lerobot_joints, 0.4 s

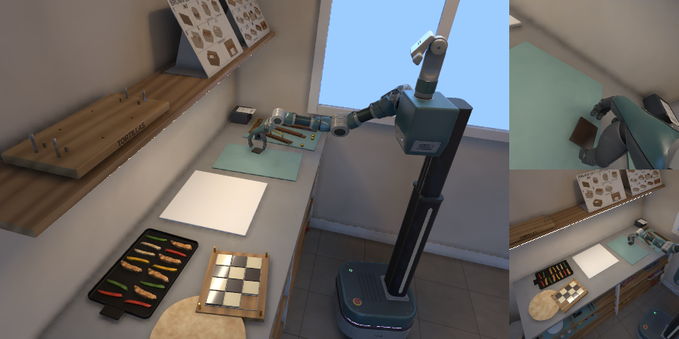R joints 45 24 -14 53 13 -60 23, 717 -361 41, 0 1 -100, 91 -41 0, 62, tips 15 8 124, 24 85 125, 6 85 125, -10 40 66, -21 39 59. Torso joints 795. Base. Camera 652 1414 1009, 4 -84 -53, -100 -6 3
{"j1.pos": 44.5, "j2.pos": 24.0, "j3.pos": -13.9, "j4.pos": 52.9, "j5.pos": 13.4, "j6.pos": -60.4, "j7.pos": 23.0, "grip.pos": 65, "thumb_x.pos": 15.3, "thumb_y.pos": 8.2, "thumb_z.pos": 124.3, "index_x.pos": 24.2, "index_y.pos": 84.8, "index_z.pos": 125.4, "middle_x.pos": 6.4, "middle_y.pos": 85.4, "middle_z.pos": 125.4, "ring_x.pos": -9.8, "ring_y.pos": 40.1, "ring_z.pos": 66.0, "little_x.pos": -21.2, "little_y.pos": 38.6, "little_z.pos": 59.4, "t1.pos": 795.2, "forward.pos": 0.0, "left.pos": 0.0, "turn_left.pos": 0.0}

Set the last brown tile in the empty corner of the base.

{"j1.pos": 44.2, "j2.pos": 23.2, "j3.pos": -14.1, "j4.pos": 50.0, "j5.pos": 13.0, "j6.pos": -57.4, "j7.pos": 23.0, "grip.pos": 65, "thumb_x.pos": 15.6, "thumb_y.pos": 8.4, "thumb_z.pos": 124.3, "index_x.pos": 24.1, "index_y.pos": 85.0, "index_z.pos": 125.4, "middle_x.pos": 6.3, "middle_y.pos": 85.0, "middle_z.pos": 125.5, "ring_x.pos": -9.9, "ring_y.pos": 40.0, "ring_z.pos": 66.0, "little_x.pos": -20.8, "little_y.pos": 38.7, "little_z.pos": 59.3, "t1.pos": 795.2, "forward.pos": 0.1, "left.pos": 0.1, "turn_left.pos": 0.0}
